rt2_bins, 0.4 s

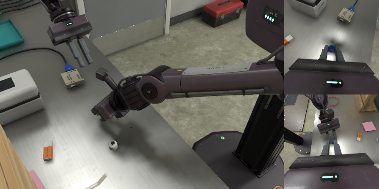R 595 -278 179, -3 71 -70, 100 5 0, 14. L 598 -218 41, 24 -67 -70, -94 -34 0, 24. Camera 797 323 653, -39 -59 -70, -83 55 0

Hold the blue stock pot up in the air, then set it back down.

0 128 116 140 128 128 128 163 129 128 113 129 128 143 255
